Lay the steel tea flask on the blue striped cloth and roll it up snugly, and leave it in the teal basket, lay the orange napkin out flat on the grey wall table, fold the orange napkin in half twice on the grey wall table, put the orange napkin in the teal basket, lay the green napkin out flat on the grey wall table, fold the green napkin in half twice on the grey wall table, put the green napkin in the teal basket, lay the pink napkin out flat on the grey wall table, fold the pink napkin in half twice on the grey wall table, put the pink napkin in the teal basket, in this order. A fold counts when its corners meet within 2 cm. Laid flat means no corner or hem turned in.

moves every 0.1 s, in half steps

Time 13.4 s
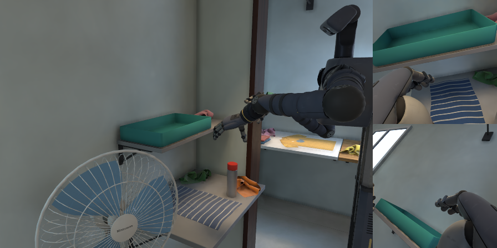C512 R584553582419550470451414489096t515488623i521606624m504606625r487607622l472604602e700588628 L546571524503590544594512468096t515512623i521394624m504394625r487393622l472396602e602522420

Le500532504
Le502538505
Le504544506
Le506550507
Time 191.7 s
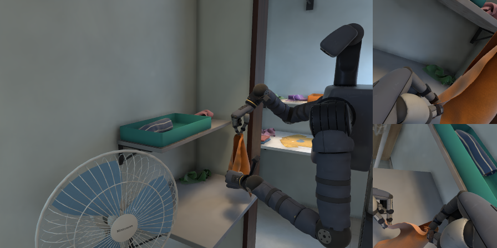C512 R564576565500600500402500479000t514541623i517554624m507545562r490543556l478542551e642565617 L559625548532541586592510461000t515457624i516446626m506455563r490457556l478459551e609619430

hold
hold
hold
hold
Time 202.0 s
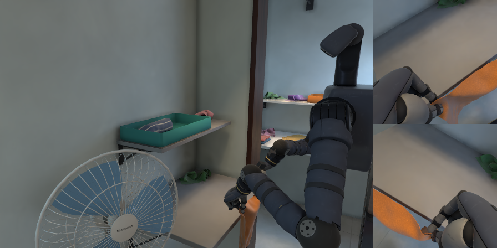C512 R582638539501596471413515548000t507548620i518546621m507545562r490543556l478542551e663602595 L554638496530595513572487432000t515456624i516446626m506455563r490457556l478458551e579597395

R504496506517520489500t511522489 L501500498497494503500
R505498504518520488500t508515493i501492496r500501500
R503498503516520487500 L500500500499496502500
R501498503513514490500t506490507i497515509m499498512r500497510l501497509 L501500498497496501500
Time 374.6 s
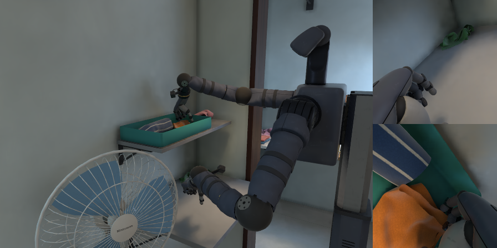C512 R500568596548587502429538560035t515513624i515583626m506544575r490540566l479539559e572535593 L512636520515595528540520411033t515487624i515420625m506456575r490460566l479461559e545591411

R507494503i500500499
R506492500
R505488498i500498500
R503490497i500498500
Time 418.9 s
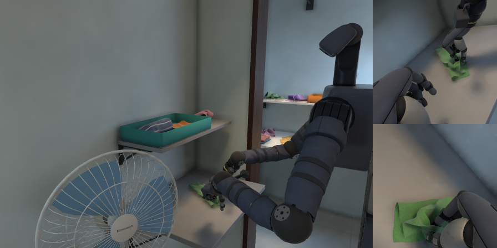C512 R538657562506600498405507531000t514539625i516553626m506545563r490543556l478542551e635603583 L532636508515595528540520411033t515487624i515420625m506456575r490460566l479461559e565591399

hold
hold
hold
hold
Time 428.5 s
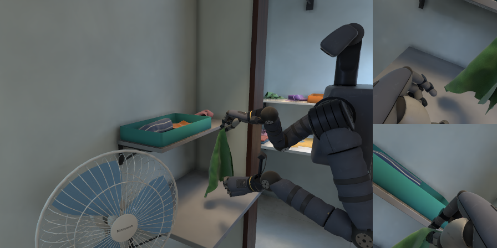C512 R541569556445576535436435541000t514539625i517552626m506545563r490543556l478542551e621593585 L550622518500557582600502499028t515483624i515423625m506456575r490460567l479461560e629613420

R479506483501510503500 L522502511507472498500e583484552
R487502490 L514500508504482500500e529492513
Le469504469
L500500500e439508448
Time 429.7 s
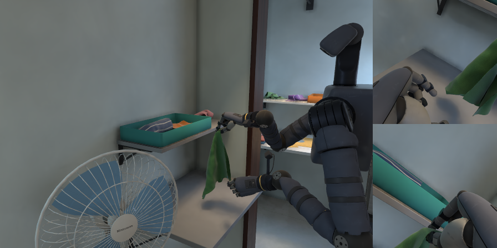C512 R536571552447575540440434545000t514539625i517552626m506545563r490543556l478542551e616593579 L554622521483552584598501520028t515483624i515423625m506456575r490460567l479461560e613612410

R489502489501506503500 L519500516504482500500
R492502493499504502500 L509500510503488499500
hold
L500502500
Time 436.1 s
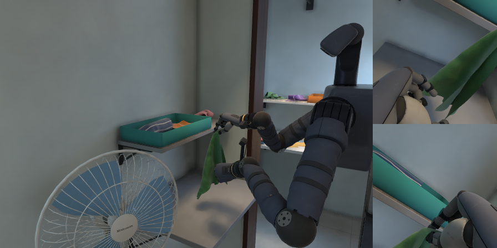C512 R534571551448574542442433547000t514539625i517552626m506545563r490543556l478542551e614593577 L543610526525550583597490477027t515482624i515424625m506456575r490460566l479461560e568596401

L497504503t500499500i500501500
L495510509t500496500i500504500m500500499l500500499
L492516516499500502500t499500500i500501500
L490522520500498504500t500495499i500505499m500500499
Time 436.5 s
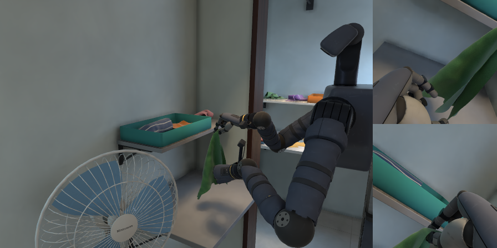C512 R534571551448574542442433547000t514539625i517552626m506545563r490543556l478542551e614593577 L541612528524550583597491477024t515480624i515426625m506457574r490460566l478461559e568598404

L491522522t500501500i500499500m500500501l501500500
L496522522501498503500t501500500i499500500m500500501
L499520523t500501500
L502520527499500502500
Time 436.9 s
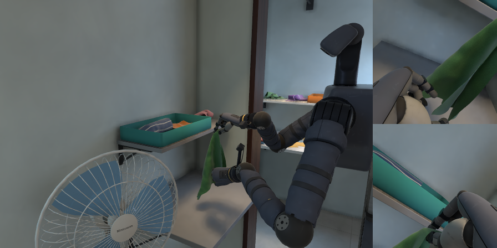C512 R534571551448574542442433547000t514539625i517552626m506545563r490543556l478542551e614593577 L541617534522550584597493478023t515480624i515426625m506457574r490460566l479461559e570602409

L504518527t500495499i501505499m500500499
L507516526t499499500i500502500m500499500
L509510521t500497500i501503500m500500499
L507506516t500502501i500498501m500500501
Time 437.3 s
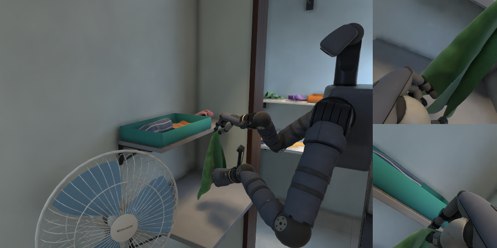C512 R534571551448574542442433547000t514539625i517552626m506545563r490543556l478542551e614593577 L542620539522550583597493478019t515477624i516429625m506456574r490460566l479461559e572606415

L503504508i500499500
Lt500501500
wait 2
Lt500496500i500503500
Li500504500
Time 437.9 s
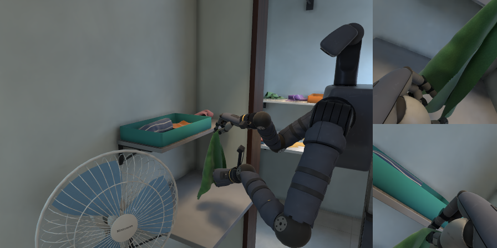C512 R534571551448574542442433547000t514539625i517552626m506545563r490543556l478542551e614593577 L542621539522550583597493478020t515477624i515428625m506457575r490460566l479461559e573607416

Lt500496500
Lt500496500i500504500
Li500504500
Lt500499500i500502500m500500499
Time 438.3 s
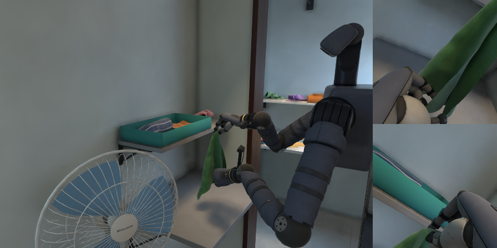C512 R534571551448574542442433547000t514539625i517552626m506545563r490543556l478542551e614593577 L542621539522550583597493478012t515472624i516433625m506457575r490460566l479461559e573607416

Lt500495499i500506499m500500498r500500499l500500499
Lt500499500i500501500m500500499r500500501l500500501
Lt500495499i500505499m500500499r500500499l500500499
Lt500501500i499500500m500500501r500500501l500500501
Lt500496499i500504499m500500499r500500499l500500499
Lt500499501i500502501m500500501r500500501l500500501
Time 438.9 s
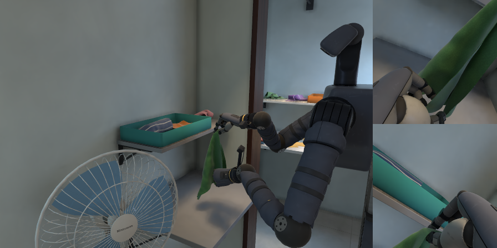C512 R534571551448574542442433547000t514539625i517552626m506545563r490543556l478542551e614593577 L542621539522550583597493478006t515469623i515438625m506457573r490460566l479461559e573607416

hold
Lt499498501i500502501
Lt500496500i501505500
Lt500495500i501506500
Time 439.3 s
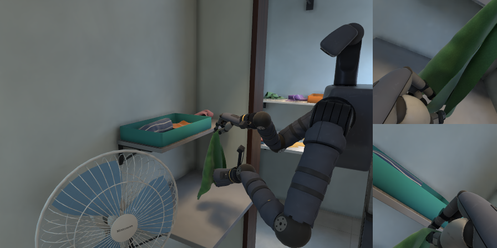C512 R534571551448574542442433547000t514539625i517552626m506545563r490543556l478542551e614593577 L542621539522550583597493478002t515466624i516441626m506457574r490460566l479461560e573607416

Lt500495500i501506500
Lt500496500i501506500
Lt500496500i501506499
Lt500495500i501506499
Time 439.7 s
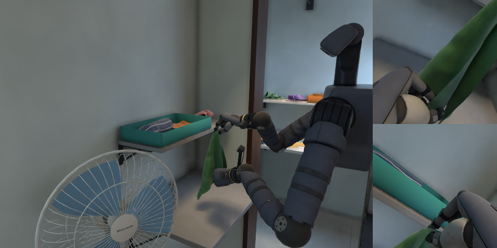C512 R534571551448574542442433547000t514539625i517552626m506545563r490543556l478542551e614593577 L542621539522550583597493478000t515462625i517447626m506457574r490460566l479461560e573607416

Lt500494500i500506498
Lt500492499
Lt500492497i500506498r500500499l500500499
Lt501486495i502511496m500500498r500500497l500500498
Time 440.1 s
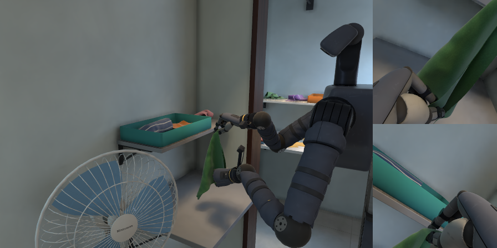C512 R534571551448574542442433547000t514539625i517552626m506545563r490543556l478542551e614593577 L542621539522550583597493478000t515462626i517449625m506457574r490460566l479461560e573607416

Lt502482494i503514494m500500497l501500497
Lm500500497r500500497
Lm500500497r500500497l501499497
Lm500500497r500500497
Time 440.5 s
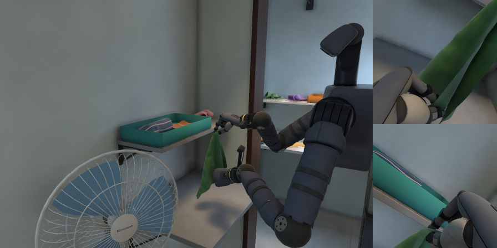C512 R534571551448574542442433547000t514539625i517552626m506545563r490543556l478542551e614593577 L542621539522550583597493478000t515460626i521450626m506457570r490460562l479460556e573607416

Li498514494m500500497r500500497l500500498
Lm500500497r500500497l500500498
Lt502484495m500500497l500500498
Lm500500497r500499498l500499498
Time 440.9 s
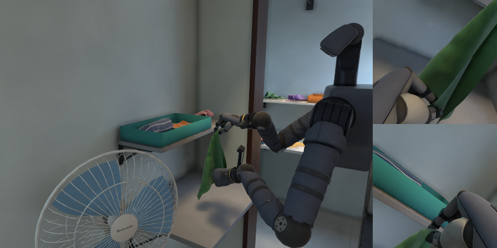C512 R534571551448574542442433547000t514539625i517552626m506545563r490543556l478542551e614593577 L542621539522550583597493478000t512460625i517449625m506457567r491460559l479460553e573607416

Lm500500497l500499498
Lm500499498r499499498
Lm500499498r499499499l500499499
Lm500499499l500499499
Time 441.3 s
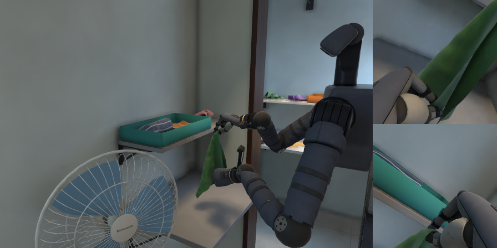C512 R534571551448574542442433547000t514539625i517552626m506545563r490543556l478542551e614593577 L542621539522550583597493478000t512459625i517449626m506456563r490459557l478459552e573607416

Lr500498499
hold
hold
hold
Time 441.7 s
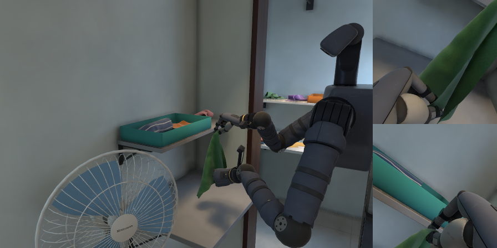C512 R534571551448574542442433547000t514539625i517552626m506545563r490543556l478542551e614593577 L542621539522550583597493478000t512459625i517449626m506455563r490457556l478458551e573607416

hold
hold
hold
R507508505498498499500 L495500492497502501500e487488490
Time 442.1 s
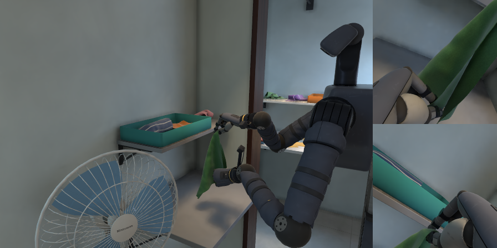C512 R535571551448574542442433547000t514539625i517552626m506545563r490543556l478542551e614593577 L542621539522551583597493478000t512459625i517449626m506455563r490457556l478458551e573607416

R513518510494496498500 L490500481495504502500e476478480
R521526517491494496500 L486500471490506503500e468468472
R527534519486494497500 L482500463486506503500e463460468
R531538521484492496500 L482500463486508503500e464456467
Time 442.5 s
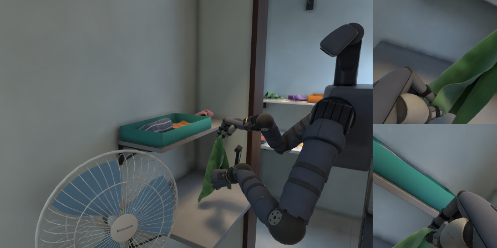C512 R539578554448579533438439550000t514539625i517552626m506545563r490543556l478542551e621596580 L539621532525558578596493474000t512459625i517449626m506455563r490457556l478458551e566600410

R531538521487492495500 L484500464485510505500
R530540518487492495500 L487502467483510504500
R531540514484492496500 L490502470483510504500
R530540512485492494500 L496502477485508505500
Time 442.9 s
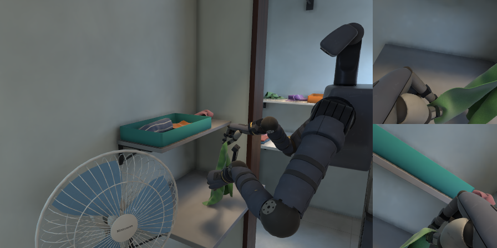C512 R546587558449584521433447552000t514539625i517552626m506545563r490543556l478542551e634601585 L536622525528568568595493468000t512459625i517449626m506455563r490457556l478458551e559591404

R529542509484492492500 L501502481485508505500
R529542507484492492500e550506520 L503504482486510503500
R530540505484492492500e548502521 L505504482488510504500
R531540503485492490500 L508504484488508504500
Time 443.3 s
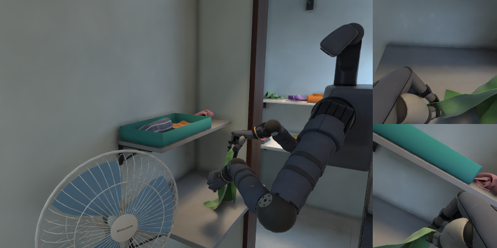C512 R553596558454589507427458553000t514539625i517552626m506545563r490543556l478542551e645603589 L537623520530575559593493463000t512459625i517449626m506455563r490457556l478458551e556587402

R532540502485492490500 L511502483487508506500
R530540501485492490500 L513504484487508506500
R530540499485492490500 L515506484488508504500
R531540497485492490500 L515506484486508503500
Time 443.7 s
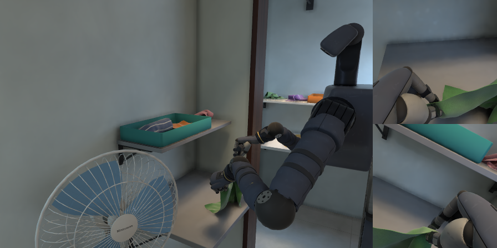C512 R560606558461592494420470553000t514539625i517552626m506545563r490543556l478542551e656603592 L540624516530581550590492458000t512459625i517449626m506455563r490457556l478458551e555584401

R531540497485492490500 L516504487487510506500
R530540495485492490500 L518506488488508504500
R531540493485494490500e540490513 L520508486488508504500
R531540491487494490500 L522510487490506505500
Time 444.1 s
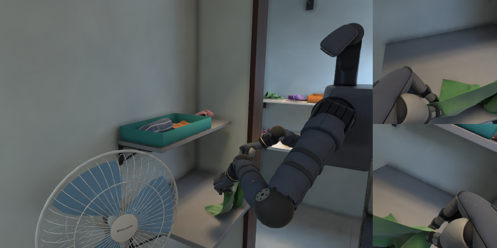C512 R567615556469593481416482551000t514539625i517552626m506545563r490543556l478542551e666602595 L544626513530587540588491453000t512459625i517449626m506455563r490457556l478458551e554583401

R531540491489494489500 L522512487492506503500
R531538491489494489500 L523514485492506503500
R530538488489494489500 L523514485494504504500
R531538486491494490500 L525516486494504504500
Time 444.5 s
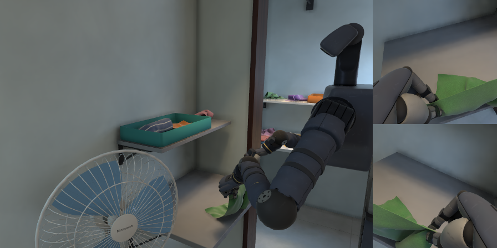C512 R574623553478593472412493548000t514539625i517552626m506545563r490543556l478542551e674600596 L549629510528589534586492450000t511459625i517449626m506455563r490457556l478458551e555583400

R533536487491494490500 L527518485492504503500
R533536487488494491500 L527518485492506503500
R534536485488494491500 L525518484492506503500
R534536483491494490500 L526520482493504502500
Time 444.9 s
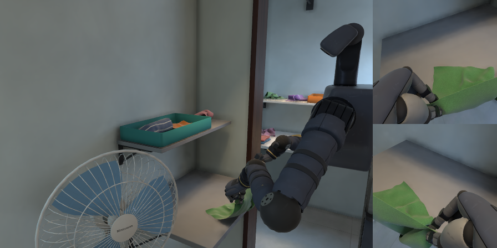C512 R582632550486592464410503544000t514539625i517552626m506545563r490543556l478542551e681598596 L555634506527592528585491448000t511459625i517449626m506455563r490457556l478458551e557584398

R533534483491494490500 L528520483495504502500e507500494
R525526486492496493500 L523516485495504502500
R516518491495498496500 L516510491497502503500
R508510495497498497500 L508506495
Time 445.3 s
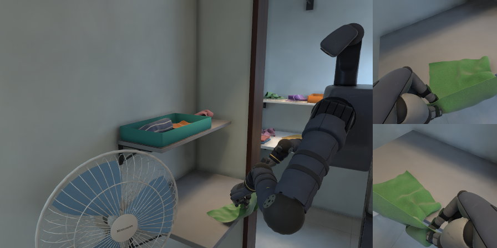C512 R587637547491591459409509541000t514539625i517552626m506545563r490543556l478542551e685597596 L560637503526593525584491446000t511458625i517449626m506455563r490457556l478458551e558584397

hold
R500500500500500500500
hold
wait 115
R500488500 L499488502499502497500
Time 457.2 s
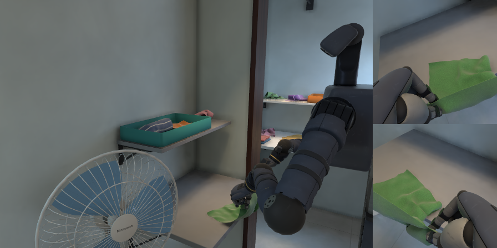C512 R587637546492591459409510541000t514539625i517552626m506545563r490543556l478542551e685597596 L560637503526593525584491446000t511458625i517449626m506455563r490457556l478458551e559584397

R499474502497498497500 L499476502496502494500
R499462502497496492500 L497462501494502493500
R499452502497496490500e472486523 L497450501495504492500
R497446501495496492500e467484524 L498446499495504492500
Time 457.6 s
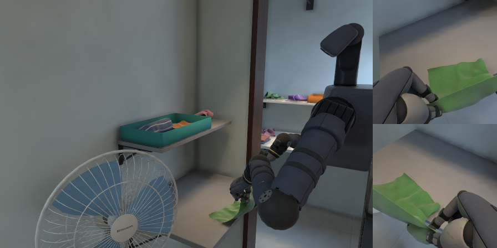C512 R588629547496590457409515539000t514539625i517552626m506545563r490543556l478542551e681595600 L559629503531593521582485445000t511458625i517449626m506455563r490457556l478458551e555581398

R498446499495494492500e468484522 L500446500495506492500
R500448500495494490500 L499448502493506491500
R500446500495496490500 L499448502494504489500
R500446500495496492500 L497446501495504490500
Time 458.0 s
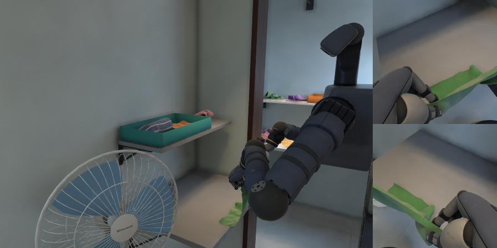C512 R588617547504589454409523535000t514539625i517552626m506545563r490543556l478542551e673592604 L559617503538591516579477443000t511458625i517449626m506455563r490457556l478458551e549577401

R500448500495494492500 L498446499493504491500
R500448500495494490500 L500446500493504491500
R500448500495496490500 L499450502495504492500
R497458501496496494500 L499460502497504492500
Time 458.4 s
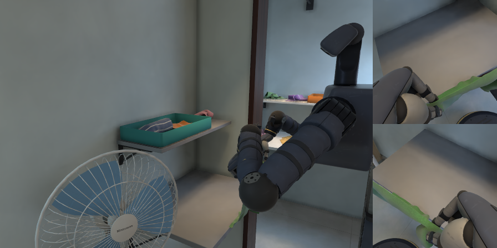C512 R588605546512586451410530531000t514539625i517552626m506545563r490543556l478542551e665589607 L559605503545589511575469442000t511458625i517449626m506455563r490457556l478458551e544574405

R499470502498496495500 L499470502496504494500
R500484500 L500484500497502497500
hold
hold
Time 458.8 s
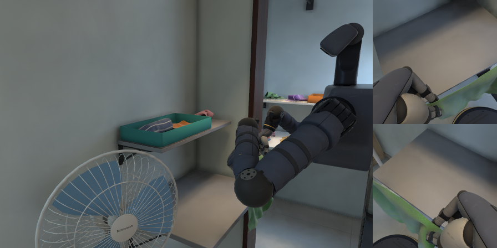C512 R588601547515586450410532529000t514539625i517552626m506545563r490543556l478542551e661588608 L559601503547588508574466442000t511458625i517449626m506455563r490457556l478458551e543573407

hold
hold
hold
hold
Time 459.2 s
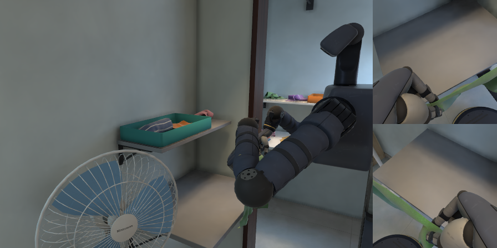C512 R588601547515586450410532529000t514539625i517552626m506545563r490543556l478542551e661588608 L559601503547588508574466442000t511458625i517449626m506455563r490457556l478458551e543573407

hold
hold
hold
hold
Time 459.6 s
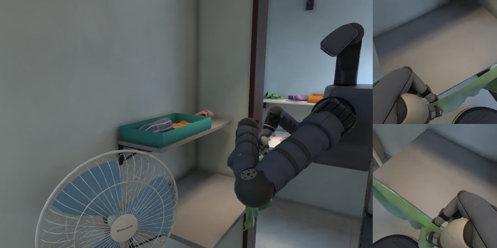C512 R588601547515586450410532529000t514539625i517552626m506545563r490543556l478542551e661588608 L559601503547588508574466442000t511458625i517449626m506455563r490457556l478458551e543573407

hold
hold
hold
hold
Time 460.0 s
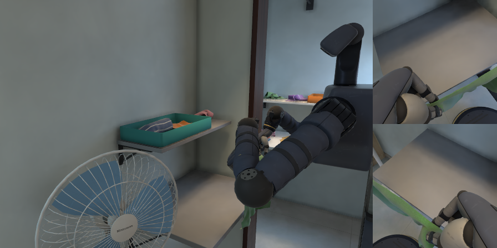C512 R588601547515586450410532529000t514539625i517552626m506545563r490543556l478542551e661588608 L559601503547588508574466442000t511458625i517449626m506455563r490457556l478458551e543573407

hold
hold
hold
hold
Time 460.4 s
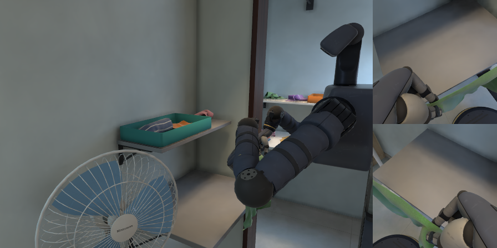C512 R588601547515586450410532529000t514539625i517552626m506545563r490543556l478542551e661588608 L559601503547588508574466442000t511458625i517449626m506455563r490457556l478458551e543573407

hold
hold
hold
R500510500501502503500 L500510500501498503500
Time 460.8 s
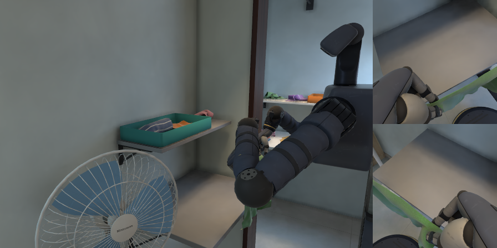C512 R588601547515586450410532529000t514539625i517552626m506545563r490543556l478542551e661588608 L559601503547588508574466442000t511458625i517449626m506455563r490457556l478458551e543573407

R500524500 L501524498
R503538499502502505500 L503536499502498505500
R503546499506504507500 L503546499503498508500
R503550499506504507500 L503550499505496510500
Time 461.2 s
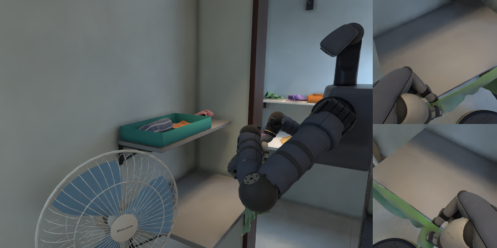C512 R588609547511587452409528532000t514539625i517552626m506545563r490543556l478542551e667590606 L560609503544589511576470442000t511458625i517449626m506455563r490457556l478458551e546575404

R501550498505504508500 L501550498505496510500
R501552498505504508500 L501550498503496508500
R500552500505504508500 L501552498503496508500
R500552500506504507500 L502552501505496510500e517514489
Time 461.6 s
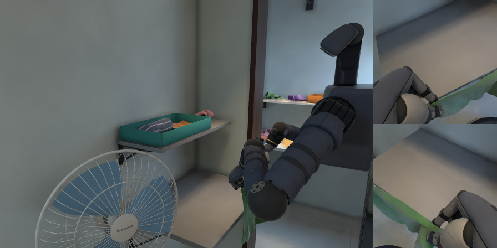C512 R588621546504590456409522535000t514539625i517552626m506545563r490543556l478542551e674593603 L559621503537592514579477444000t511459625i517449626m506455563r490457556l478458551e550579401

R502550501506506507500 L503550499505496510500
R501550498505506508500 L501550498503496510500
R501550498503504508500 L501550498503496508500
R500540500504502506500 L502540501504498506500
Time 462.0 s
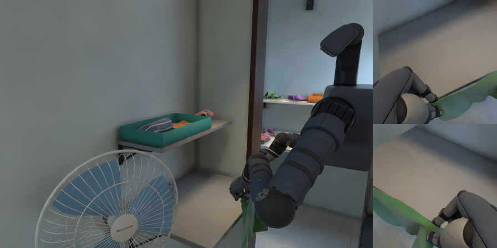C512 R587632546498591459409515539000t514539625i517552626m506545563r490543556l478542551e680596599 L559632503530594518582484445000t511459625i517449626m506455563r490457556l478458551e555582400

R500528500503502503500 L500528500502498505500
R500514500501502503500 L500514500
R500504500
hold
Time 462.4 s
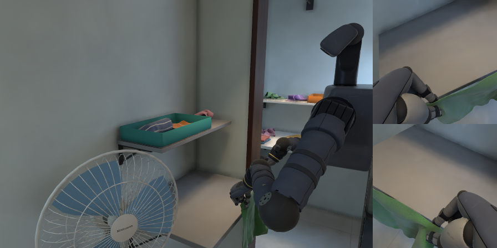C512 R587636546496592460409513540000t514539625i517552626m506545563r490543556l478542551e682597597 L559636503528594519583486446000t511459625i517449626m506455563r490457556l478458551e556584399

hold
hold
hold
hold
R494506504 L495508502
